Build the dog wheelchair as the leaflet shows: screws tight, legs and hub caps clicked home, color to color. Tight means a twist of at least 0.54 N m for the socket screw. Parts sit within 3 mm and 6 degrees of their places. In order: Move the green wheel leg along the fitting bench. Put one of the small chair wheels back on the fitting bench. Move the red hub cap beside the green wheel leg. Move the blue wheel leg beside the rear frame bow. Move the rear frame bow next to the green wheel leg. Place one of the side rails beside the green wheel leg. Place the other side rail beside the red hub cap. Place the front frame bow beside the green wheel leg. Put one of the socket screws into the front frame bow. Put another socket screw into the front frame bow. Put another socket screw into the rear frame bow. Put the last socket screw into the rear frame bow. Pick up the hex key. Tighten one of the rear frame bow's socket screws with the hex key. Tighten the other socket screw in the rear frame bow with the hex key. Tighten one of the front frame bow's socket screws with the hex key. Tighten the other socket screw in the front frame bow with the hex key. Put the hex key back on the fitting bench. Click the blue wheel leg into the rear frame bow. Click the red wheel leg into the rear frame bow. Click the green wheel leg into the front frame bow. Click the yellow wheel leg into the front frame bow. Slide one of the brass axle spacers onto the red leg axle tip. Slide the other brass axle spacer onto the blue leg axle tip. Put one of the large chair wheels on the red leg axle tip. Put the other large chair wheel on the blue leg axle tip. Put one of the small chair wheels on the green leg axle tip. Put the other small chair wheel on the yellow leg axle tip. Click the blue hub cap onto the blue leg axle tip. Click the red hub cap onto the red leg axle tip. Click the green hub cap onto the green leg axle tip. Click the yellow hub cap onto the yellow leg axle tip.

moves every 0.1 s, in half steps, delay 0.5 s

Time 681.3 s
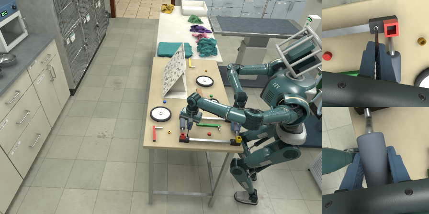C541 R630756495499591458400501504035e637705593 L553738476500600499420501559004e614674434

L497500491500616500500e503504494
L497500491500616500500e500504497
L496500493500614500500e501502499
L494500494500616500500
L493500496500616500500
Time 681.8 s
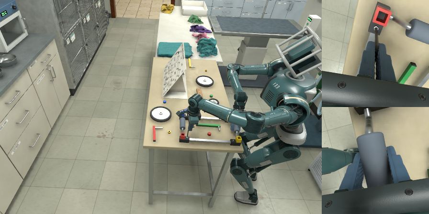C541 R630756495499591458400501504035e637705593 L553738474500600500525500597004e615677431

L492500497500616500500
L492500500501616501500
L493500501501616501500
L491500503501616501500e493502510
L493500504500616500500e494500511
